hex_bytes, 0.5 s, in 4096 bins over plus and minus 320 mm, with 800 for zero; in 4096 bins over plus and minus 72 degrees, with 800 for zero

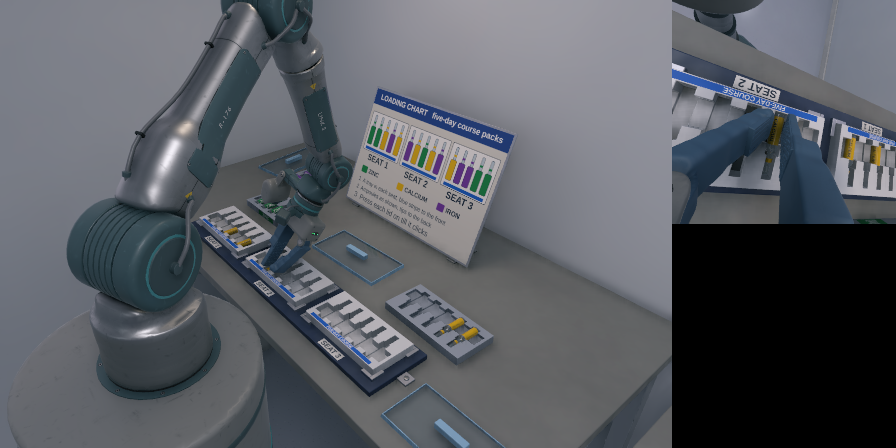R -146 679 964, -52 84 -14, -58 -23 78, 14. Base. Camera 718, 0 52 86, 100 1 0

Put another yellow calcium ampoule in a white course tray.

8417DD74684782876AD76800800800
